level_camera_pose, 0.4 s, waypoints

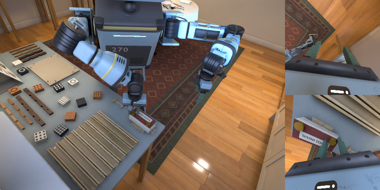R 11 698 552, 0 100 1, -100 0 -2, 33. L 346 610 621, 0 100 -1, -13 -1 -99, 73. Base. Camera 767, 6 71 70, 100 -8 0
R503675388500600501400500498033 L587653405500600499487499401073 B500500500

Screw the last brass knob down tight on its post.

R503675388500600501445500416033 L586653405 B500500501
